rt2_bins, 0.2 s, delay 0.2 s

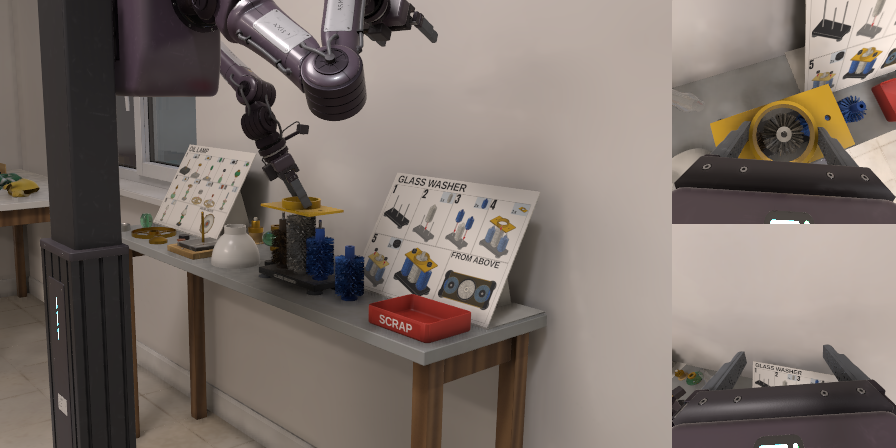R 483 -256 1313, 90 22 -39, 26 -97 4, 110. L 445 53 946, 44 -20 -88, -41 -91 0, 93. Base. Camera -640 -1403 1221, 62 76 -18, 77 -63 1

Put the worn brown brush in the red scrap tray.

0 129 150 98 125 140 127 0 123 154 142 128 128 141 74 128 128 128
